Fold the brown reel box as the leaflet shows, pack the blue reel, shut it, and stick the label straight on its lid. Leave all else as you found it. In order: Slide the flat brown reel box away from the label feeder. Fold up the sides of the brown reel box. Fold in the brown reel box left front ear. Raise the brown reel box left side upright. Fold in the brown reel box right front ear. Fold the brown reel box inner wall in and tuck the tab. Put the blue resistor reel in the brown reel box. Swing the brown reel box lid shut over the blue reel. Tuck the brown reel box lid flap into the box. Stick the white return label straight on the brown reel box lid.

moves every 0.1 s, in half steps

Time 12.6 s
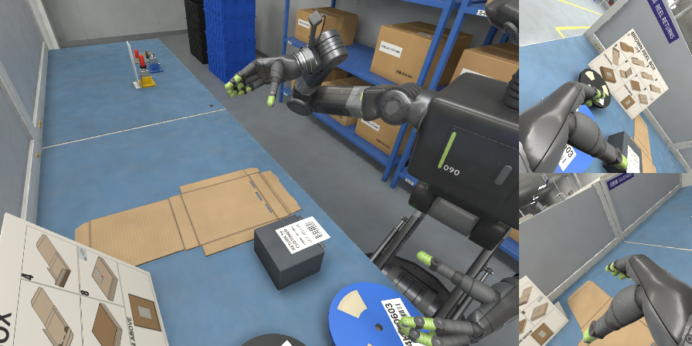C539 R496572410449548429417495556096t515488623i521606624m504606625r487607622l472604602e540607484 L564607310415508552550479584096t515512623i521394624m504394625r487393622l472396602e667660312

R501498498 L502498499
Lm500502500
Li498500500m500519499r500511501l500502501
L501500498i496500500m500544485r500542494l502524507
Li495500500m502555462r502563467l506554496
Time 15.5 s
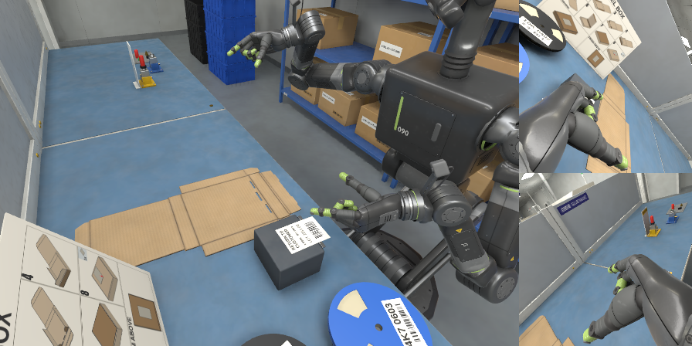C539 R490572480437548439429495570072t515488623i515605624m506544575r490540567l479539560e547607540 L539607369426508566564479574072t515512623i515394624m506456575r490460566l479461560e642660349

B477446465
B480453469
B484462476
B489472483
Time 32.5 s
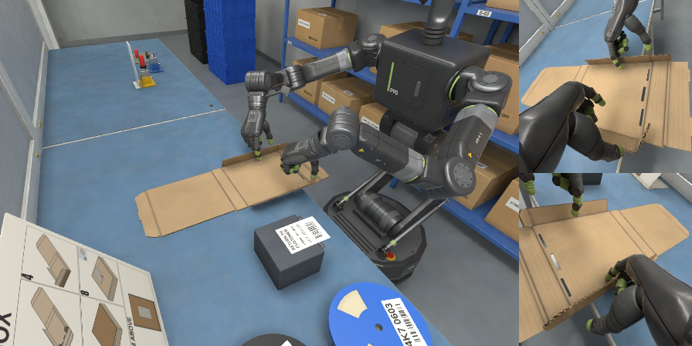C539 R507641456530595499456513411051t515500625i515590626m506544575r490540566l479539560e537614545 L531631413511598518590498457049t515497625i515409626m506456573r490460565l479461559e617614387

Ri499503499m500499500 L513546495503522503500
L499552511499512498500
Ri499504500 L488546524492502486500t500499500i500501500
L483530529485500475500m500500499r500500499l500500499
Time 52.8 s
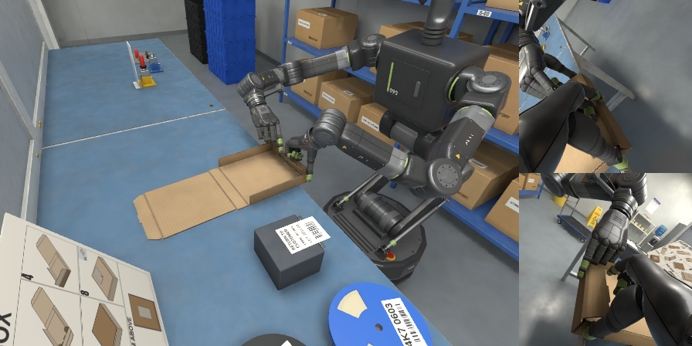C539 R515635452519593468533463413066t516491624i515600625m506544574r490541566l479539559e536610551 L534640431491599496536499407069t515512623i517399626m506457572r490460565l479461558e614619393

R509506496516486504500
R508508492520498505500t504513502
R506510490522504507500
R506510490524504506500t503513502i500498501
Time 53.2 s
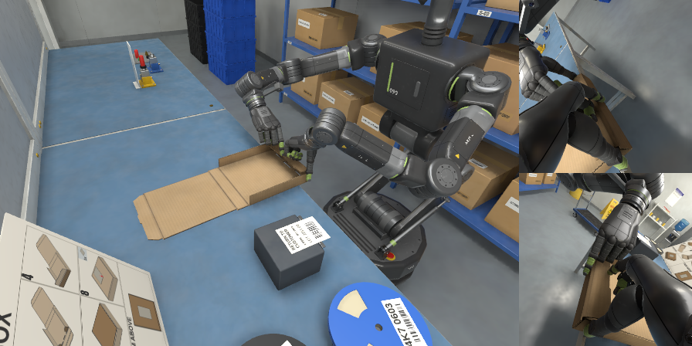C539 R515636452517597481539476411064t517493624i515601625m506544574r490541566l479539559e534606546 L534640432491599496536499407069t515512623i517400626m506457572r490460565l479461558e614619393

R508512490528500505500 L498498501502496499500
R508514492533494502500t502509502i501500500 L499498498501494498500t500496502i498500500
R507516496531490494500t502508503i501501500 L500498494502494493500i498499500
R508518500527488487500t502506502i502503499 L500498492504494493500t500497501i498497499m500500501r500500501l500500501
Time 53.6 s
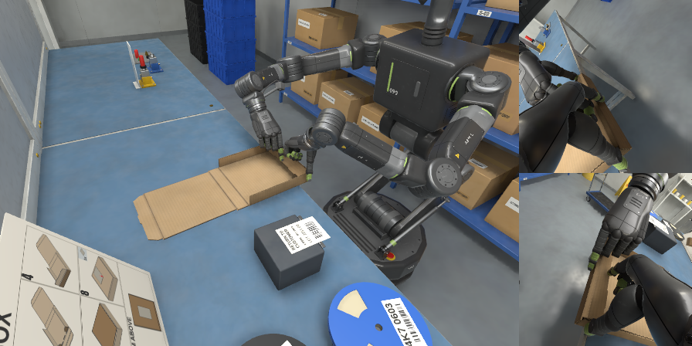C539 R515639451517599501541494409062t517495625i514600625m506544574r490541566l479539560e534601537 L534640431493600497538500407070t515513622i517399625m506457572r490460565l479461558e614619393

R509520504523486484500t501503501i502505499 L499500490506494490500t500498501i498496499m500500502
R510520506518484483500t501501501i503505499 L499498490503494489500l500500501
R510514506512488489500t499500500 L497498490502494491500t500499501i497497499
Rt498498499i504503499
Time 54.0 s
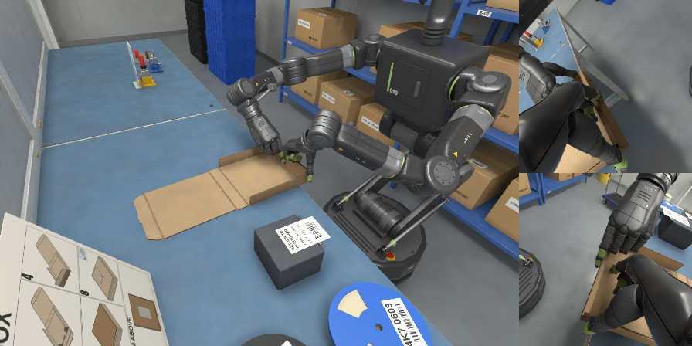C539 R516641453527595514548499412064t518495625i513605624m506544574r490541566l479539560e535599527 L535640430500600500539500408071t515512623i518396624m506457574r490460566l478461559e612618394

R509504502502496499500t498497499i505502500 Lt501499500
Rt498497499
Rt498496499 Lt500501500i495499499
Ri505500501
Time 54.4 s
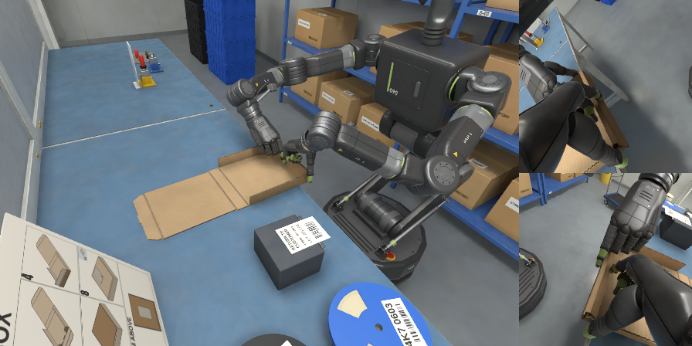C539 R516641453527595514548500412069t516491624i514606623m506544574r490541566l479539560e535599527 L535640430500600500539500408070t515511623i518395624m506457574r490460566l478461559e612618394

Rt499498499 Li494499499
Ri506500501 Li493499499
hold
Ri506500501 Li493500499
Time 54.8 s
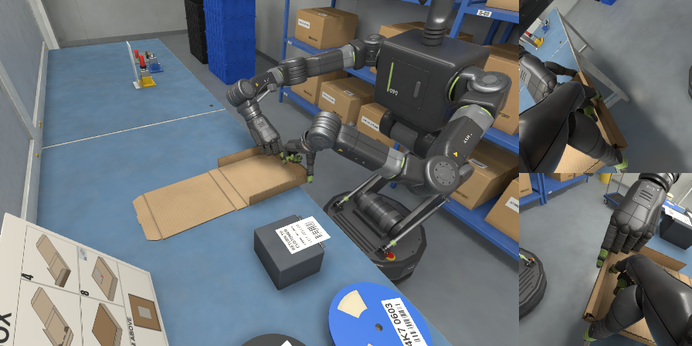C539 R516641453527595514548500412070t515489623i515605624m506544574r490541566l479539560e535599527 L535640430500600500539500408071t515512623i516394624m506457574r490460566l478461559e612618394

hold
hold
Ri505500500
hold
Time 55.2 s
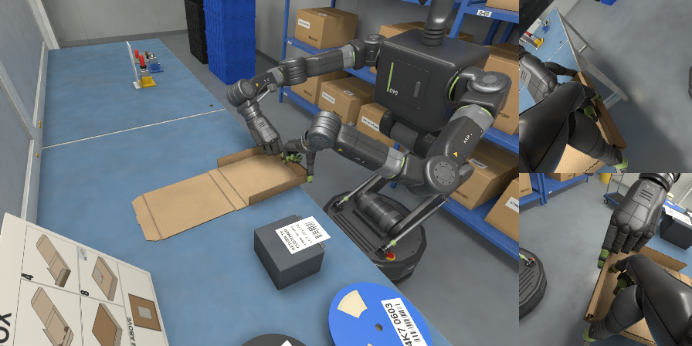C539 R516641453527595514548500412071t515489623i516605624m506544574r490541566l479539560e535599527 L535640430500600500539500408071t515512623i514394624m506457574r490460566l478461559e612618394

Ri504499501
Li496501500
Li497501500
hold
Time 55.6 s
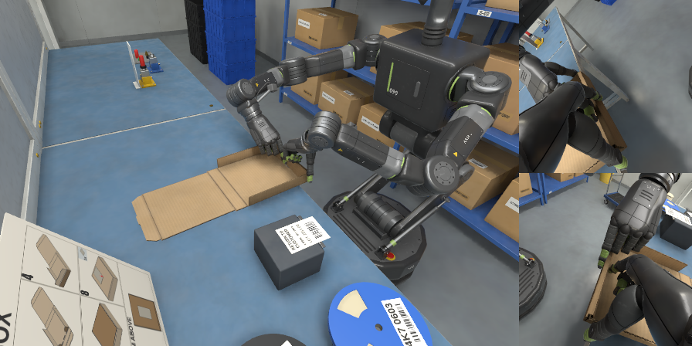C539 R516641453527595514548500412071t515489623i516605624m506544574r490541566l479539560e535599527 L535640430500600500539500408071t515512623i514395624m506457574r490460566l478461559e612618394

hold
R512500505502490499500 L497498497498494501500i497501500
R517498508502482499500 L495498495498492499500
R519496509501478498500i504499500 L492498494498486499500i497501500e499492496
R517496508499478496500 L489500490498480499500
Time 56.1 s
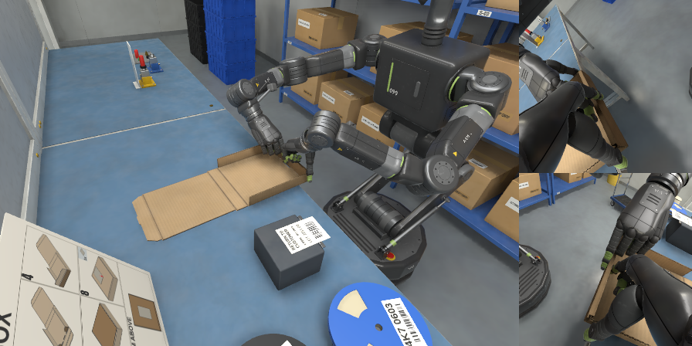C539 R517641453525595517554500416070t515489623i512604624m506544574r490541566l479539560e535598525 L534640430501600499541499409071t515512623i517394624m506457574r490460566l478461559e612617393

R514498507497482497500 Li494502500
Ri510500501 L493500489498488501500i493503500
R516498504i511500501 Li490504500
Ri512498502 Li489504500
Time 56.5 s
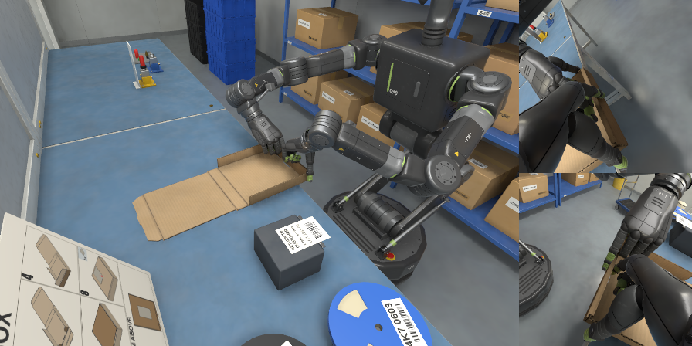C539 R517641454525595517557499418070t515489623i510604623m506544574r490541566l479539560e536598524 L534640430501600500544499410072t515512623i521393624m506457574r490460566l478461559e612617393

Ri512496503 Li488505500
Ri513494503 Li487505500
Ri514493503 Li486506500
Ri514493503
Ri515492503 Li486508500
Rt500502501i515491504 Li486508500
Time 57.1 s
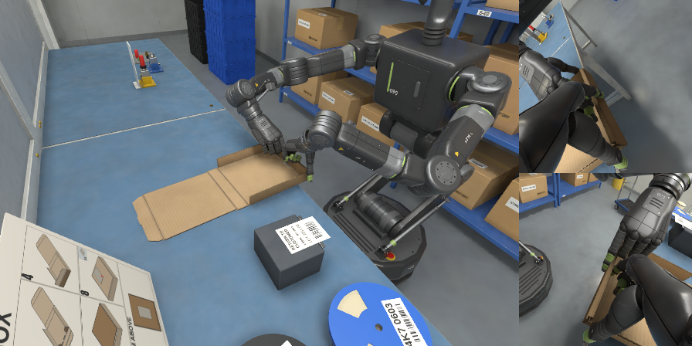C539 R517641453525595516557499418070t515487623i511602624m506544574r490541566l479539560e536598524 L534640430501600500544500410072t515512623i519393623m506457574r490460566l478461559e612617393

R514500507501490498500i516490504 Li487508500
Ri516489504 Li487509500
Rt500504501i516489503 L491500488i487511501
R516502506t500505501i516490503 Li486513502
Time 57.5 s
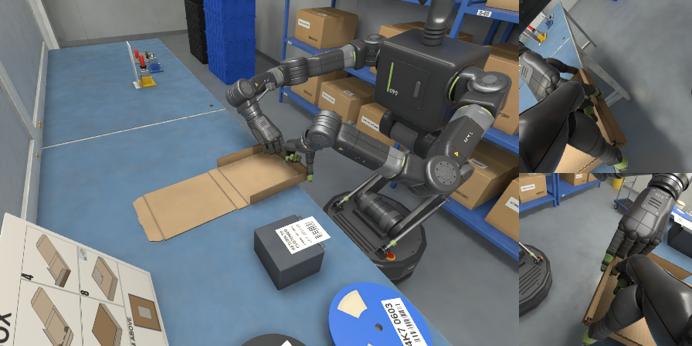C539 R517641453525595516557499418070t515486622i513600625m506544574r490541566l479539560e536598524 L534640430501600500543500410072t515512623i519392623m506457574r490460566l478461559e612617393

Rt500505501 Li486515502
Rt500505501i517491503 Li486517502
Li486518502
Rt500504500
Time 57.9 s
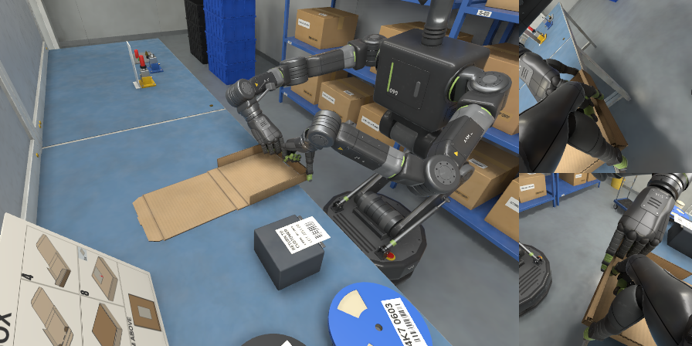C539 R517641453525595516556499417067t516490623i513600625m506544574r490541566l479539560e536598524 L534640431501600500543500410071t515512623i518395624m506457574r490460566l478461559e612617393

Ri518490502 Li486516501
Rt499502500i518491502
Rt499502501i518492502
Li486515501
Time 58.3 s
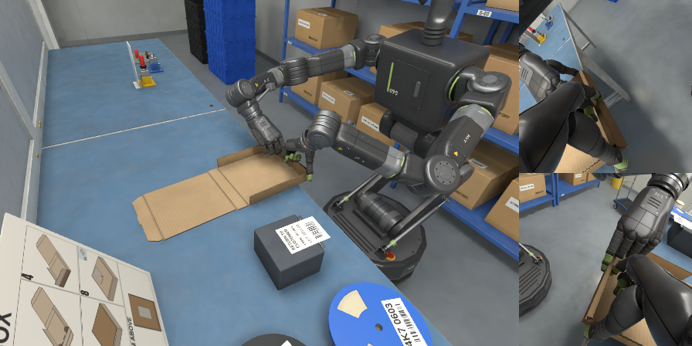C539 R517641453525595516556499417065t516492623i513601624m506544574r490541566l479539560e536598524 L534640431501600500543500410070t515512623i517397624m506457574r490460566l478461559e612617393

Ri518490503
Rt500501500i518489503
Ri517488504 Li486515500
Lt501499500
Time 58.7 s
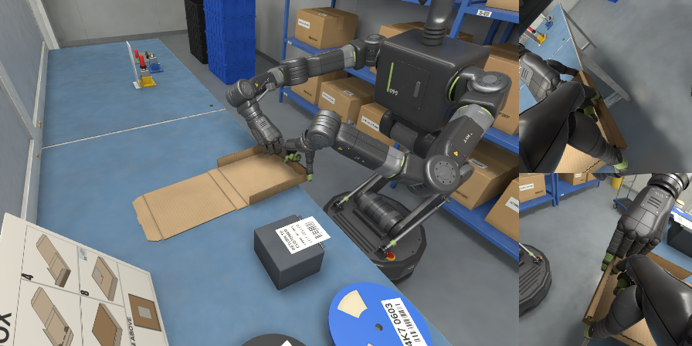C539 R517641453525595516556499417065t516492623i513602624m506544574r490541566l479539560e536598524 L534640431501600500543500410070t515512623i516397625m506457574r490460566l478461559e612617393

hold
Li485515500
hold
Lt499500500
hold
Ri518490503
Rt499501500
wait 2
Ri518491502
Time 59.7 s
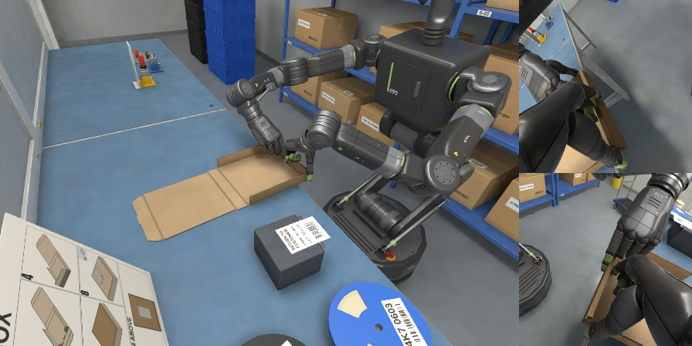C539 R517641453525595516556499417064t515493623i513601625m506544574r490541566l479539560e536598524 L534640431501600500543500410069t515511623i516397625m506457574r490460566l478461559e612617393

hold
hold
Ri518490503
Ri518488504
hold
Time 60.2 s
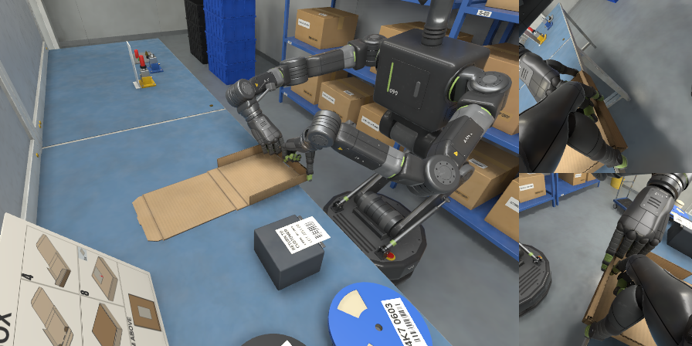C539 R517641453525595516556499417064t515493623i513601625m506544574r490541566l479539560e536598524 L534640431501600500543500410069t515511623i516397625m506457574r490460566l478461559e612617393

hold
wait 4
R513504511507486502500 L490498484501484504500
R511508512512484505500t501500500 L488494487505484505500
R511508512511484503500t501500500 L488492485505484505500
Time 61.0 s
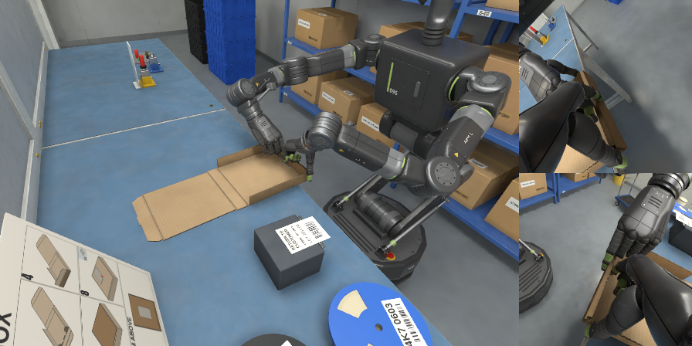C539 R517641453523596519557503418065t515493623i513602625m506544574r490541566l479539560e536597523 L534640431500600503544503410069t515511623i516399625m506457574r490460566l478461559e613618393

hold
Rt500499500
Rt499497500
Rt499496500 Lt501500500
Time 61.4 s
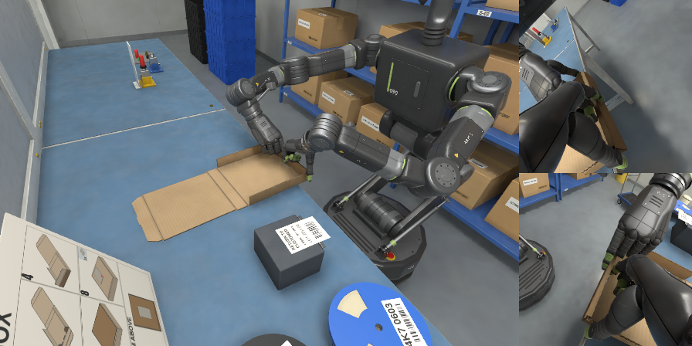C539 R516640453522595520558504418067t515491623i513603624m506544574r490541566l479539560e536596522 L534640431499600504544504410069t515512623i516399625m506457574r490460566l478461559e613618393

L490492484
hold
Lt500499500
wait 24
Lt500498500
Lt500496501
Lt500498501
Lt500501501
Lt500502500i485513500
hold
hold
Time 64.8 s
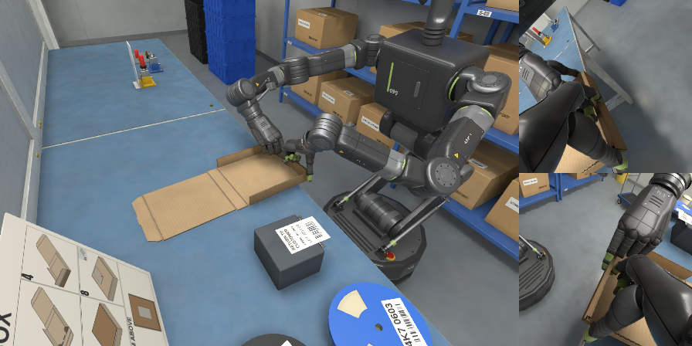C539 R516640453522595520558504418069t515489623i513603624m506544574r490541566l479539560e536596522 L534640431499600504544504410070t515513623i516399625m506457574r490460566l478461559e613619393

hold
Lt500498500
hold
Lt500498500
hold
Lt500500501
Lt500501500
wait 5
Lt500499500
hold
Lt500498500
Lt500500501
hold
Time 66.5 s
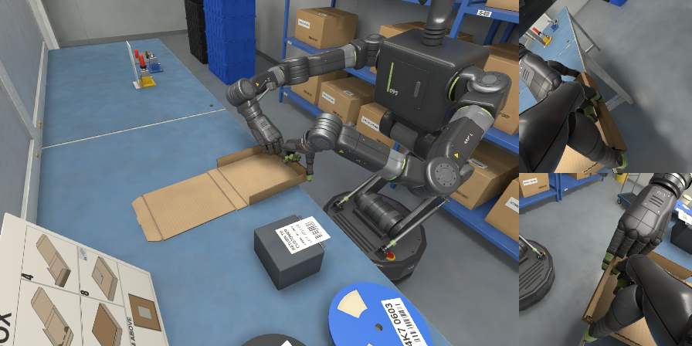C539 R516640453522595520558504418069t515489623i513603624m506544574r490541566l479539560e536596522 L534640432499600504544504410068t515512623i516400625m506457574r490460566l478461559e613619393

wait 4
Lt500497501
hold
Lt501497501
Lt501496501
R513510511502490499500 L490492484499490502500
R509506510497496503500 L493494487496498501500
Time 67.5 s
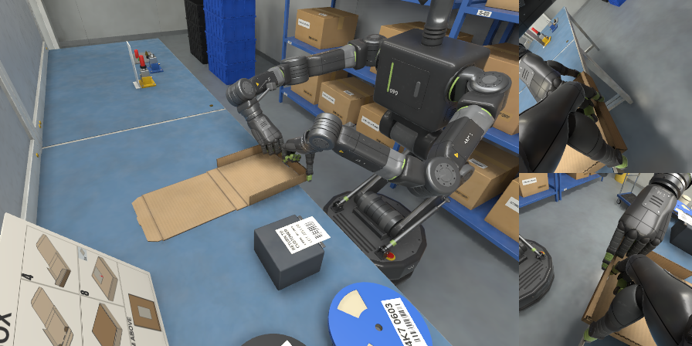C539 R516640453522596520557504418069t515489623i513603624m506544574r490541566l479539560e536596522 L534640431500600504544504410068t515511623i516399625m506457574r490460566l478461559e613618393

R500506508491500506500i517487503 L486494485496502501500
R490504503490500511500 L469496477496500501500
R482504496493498512500 L456496468496496501500i490513500
R480504493493496514500 L451496463498496501500t499498500
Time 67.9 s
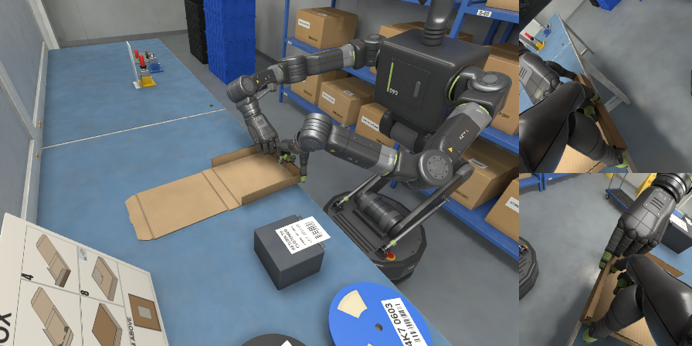C539 R511641451515598511551502414069t515488623i519601625m506544574r490541566l479539560e535597527 L529640429500600502536502407068t516510623i512399624m506457574r490460566l478461559e608615396

R481504492493496514500 L451496461499496502500i491513501
R481504492491498515500 L451496461499496502500t499498500i492513501
R486504495495496512500 L458494468497494503500
R499504502498494507500t500502500i511489502 L473494476t500498500i492512501
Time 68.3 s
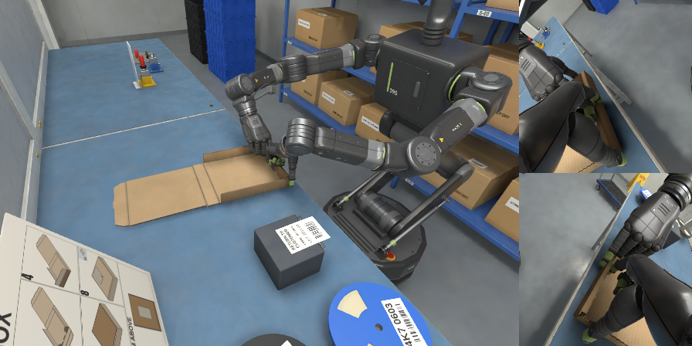C539 R505641448506600505547502412069t516487623i519600625m506544574r490541566l479539560e535596527 L521640425501600503532502405065t515508623i513400625m506457574r490460566l478461559e601609401

Ri510490503 L487494483497490503500t500500501i492511501
R514506507 Lt500503500i492511501
Rt499502501 Li493511501
Ri509491502
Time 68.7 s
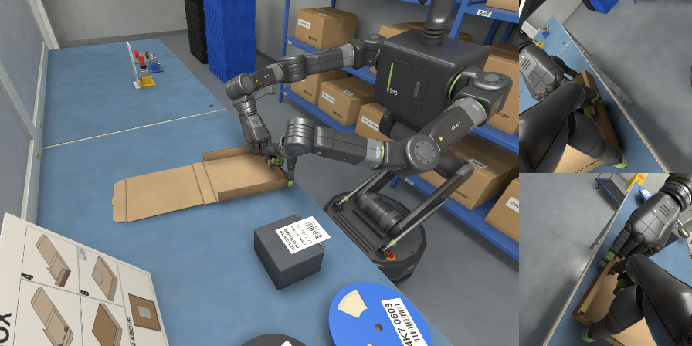C539 R505640448505600504547501412068t516487623i519598626m506544574r490541566l479539560e535596527 L521640425500600502531502405067t515511623i514400625m506457574r490460566l478461559e600608402

Rt498502500i509493501 Lt500501500
Ri509494501 Li492510500
Rt498503500i508496501 Li492509500
Rt499502500
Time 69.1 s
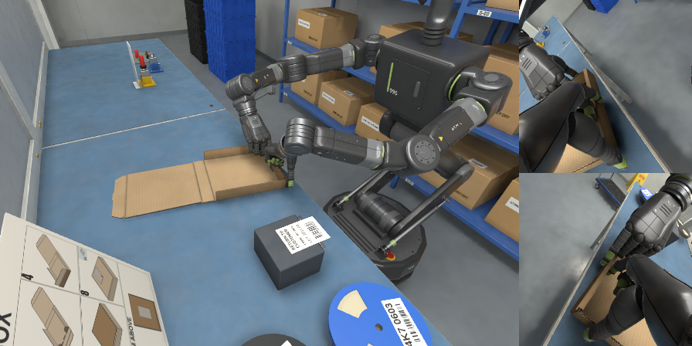C539 R505641448505600504547502412066t515490623i519598626m506544574r490541566l479539560e535596527 L521640425500600502532502405068t515511623i515401625m506457574r490460566l478461559e600608402

Rt499503501
Rt499503501i507496501 Li492509500
Li493509501
Rt500503500i507496501
Ri506496501 Li493510501
Li493509500
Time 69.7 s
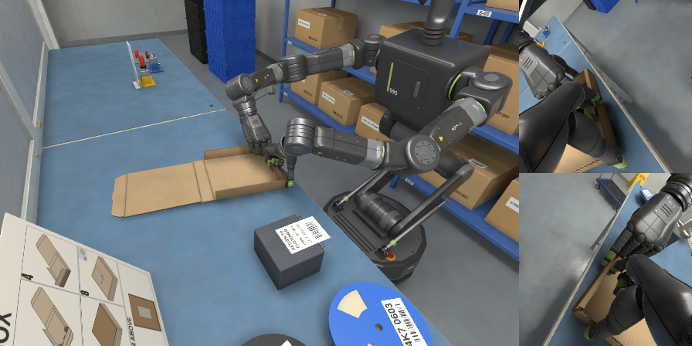C539 R505641448505600505547502412064t515492623i517599626m506544574r490541566l479539560e535596527 L521640425500600502532502405067t515511623i515402626m506457574r490460566l478461559e600608402

Rt500502501i505495502
Rt500502501 Li493507500
hold
Rt500502500i506494501
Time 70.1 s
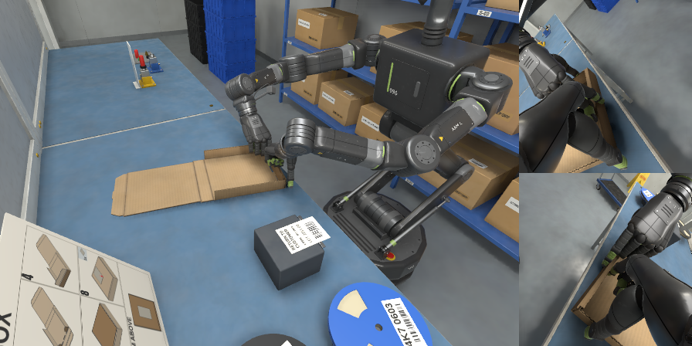C539 R505641448505600505548502412065t515491623i516599626m506544574r490541566l479539560e535596527 L521640425500600502533502405067t515511623i515403626m506457574r490460566l478461559e600608402

R512504505502492499500i506496501 Li493507500
Ri506498500
hold
hold
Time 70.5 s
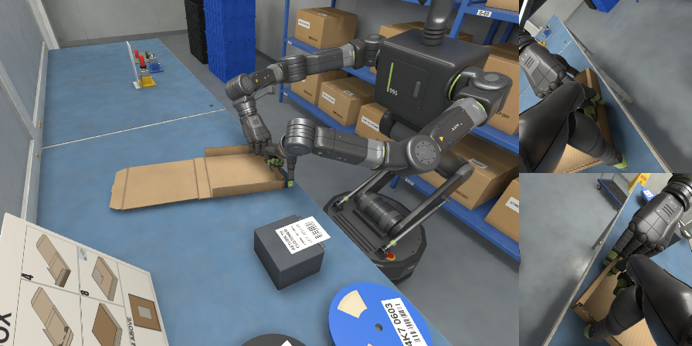C539 R505641449505600505548502412063t516493623i515598625m506544574r490541566l479539560e535596527 L521640424500600502533502406066t515511623i515404626m506457574r490460566l478461559e601608402

Ri506498501
Ri506497501
Ri506496502
Ri506495502
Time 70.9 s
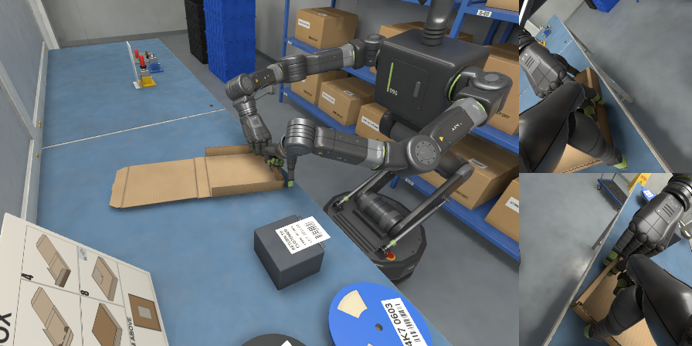C539 R505641449505600505548502412063t516493623i515598625m506544574r490541566l479539560e535596527 L521640424500600502533502406066t515511623i515404626m506457574r490460566l478461559e601608402

hold
Ri507494502
Li494505500
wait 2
Li494504500
hold
Ri507496501
Rt499501500
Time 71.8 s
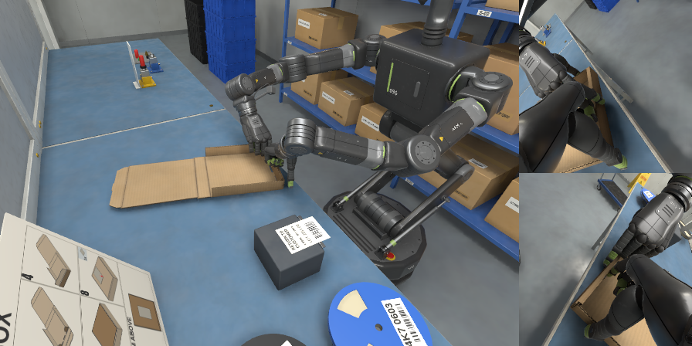C539 R505641448505600505548502412062t516493623i515597626m506544574r490541566l479539560e535596527 L521640424500600502533502406066t515511623i515404626m506457574r490460566l478461559e601608402

Li494503499
hold
Li494502499
hold
Li494503500
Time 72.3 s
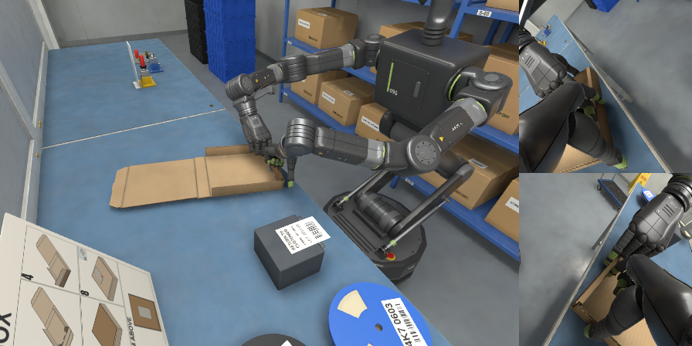C539 R505641449505600505548502412062t516493623i515596626m506544574r490541566l479539560e535596527 L521640424500600502533502406066t515511623i515403626m506457574r490460566l478461559e601608402

Ri508496501
Li494504500
Ri508496502
Ri507496502
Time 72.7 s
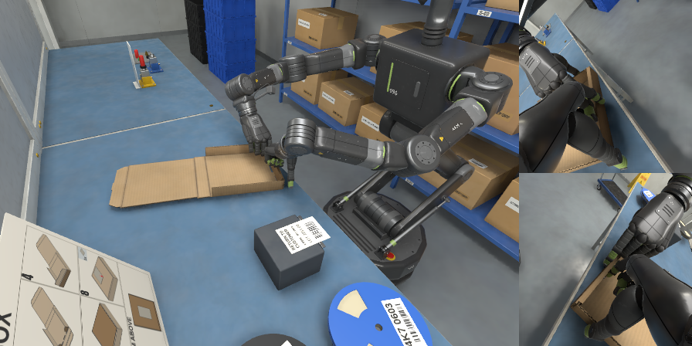C539 R505641449505600505548502412061t516493623i516596626m506544574r490541566l479539560e535596527 L521640424500600502533502406066t515511623i515404626m506457574r490460566l478461559e601608402

hold
Rt498501500
hold
Ri507497501
hold
Ri507498500 Li494503500
hold
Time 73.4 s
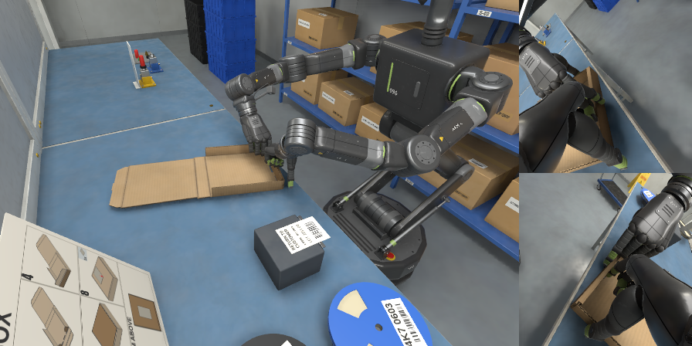C539 R505641449505600505548502412061t516493623i516596626m506544574r490541566l479539560e535596527 L521640424500600502533502406066t515511623i515404626m506457574r490460566l478461559e601608402

Ri507499501
Li494502499
Ri507499501
Li494501499
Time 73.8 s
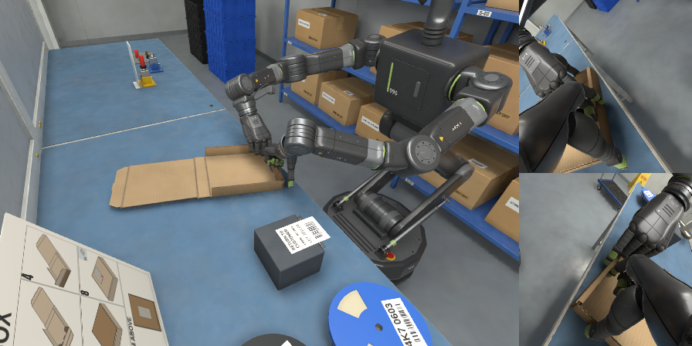C539 R505641449505600505548502412061t515493623i516595626m506544574r490541566l479539560e535596527 L521640424500600502533502406066t515511623i515404626m506457574r490460566l478461559e601608402

hold
Rt500501500i507500500
hold
hold
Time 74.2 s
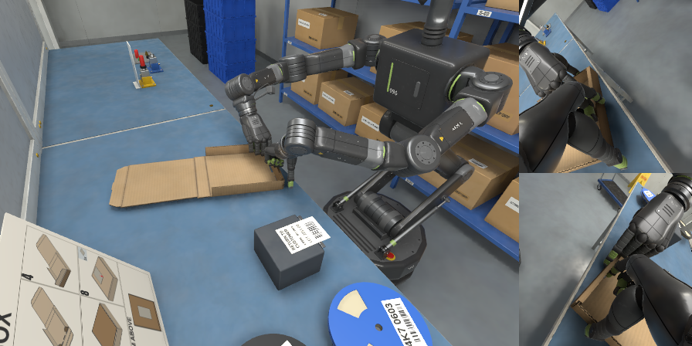C539 R505641449505600505548502412060t515494623i516595626m506544574r490541566l479539560e535596527 L521640424500600502533502406066t515511623i516403626m506457574r490460566l478461559e601608401

hold
Rt501500500i506500501
Ri506499501
hold
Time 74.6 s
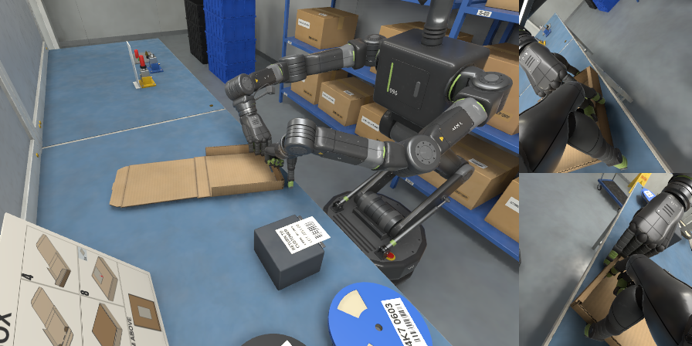C539 R505641449505600505548502412061t517494623i516595626m506544574r490541566l479539560e535596527 L521640424500600502533502406066t515511623i516403626m506457574r490460566l478461559e601608401

hold
hold
Rt501500500
Li493502499
hold
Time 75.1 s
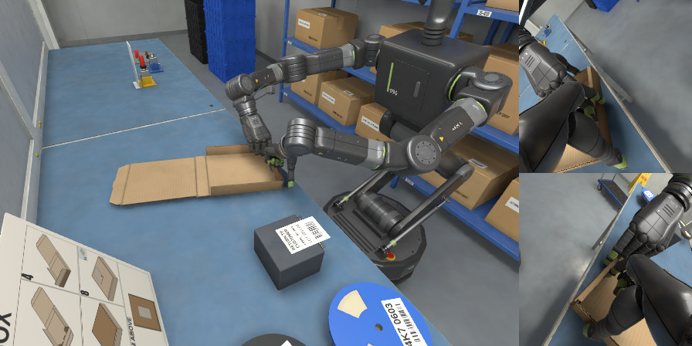C539 R505641449505600505548502412061t518493623i516595626m506544574r490541566l479539560e535596527 L521640424500600502533502406066t515511623i516403626m506457574r490460566l478461559e601608401

hold
Li493503500
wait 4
Rt501500500 Li493502499
Li493501499
hold
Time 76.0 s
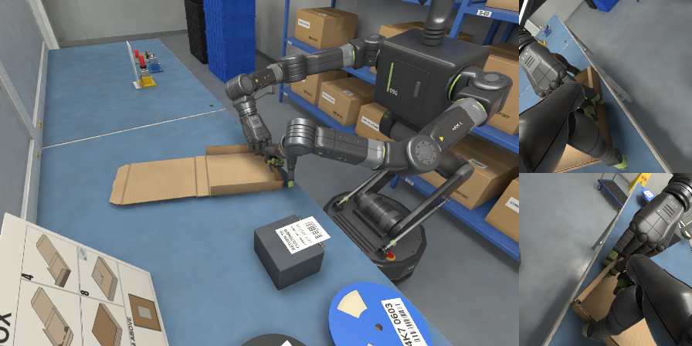C539 R505641449505600505548502412061t519493623i516595626m506544574r490541566l479539560e535596527 L521640424500600502533502406066t515511623i516404626m506457574r490460566l478461559e601608402

Ri505500500 Li493500499
hold
Ri505500501
hold
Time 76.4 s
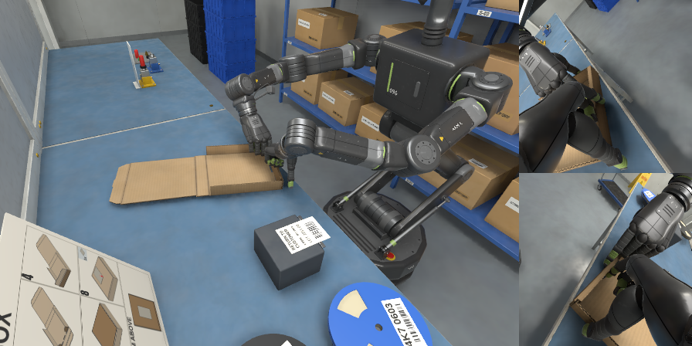C539 R505641449505600505548502413061t519493623i515595626m506544574r490541566l479539560e535596527 L521640424500600502533502406066t515511623i515403626m506457574r490460566l478461559e601608401

Li493500498
Li493499498
hold
Ri506502500
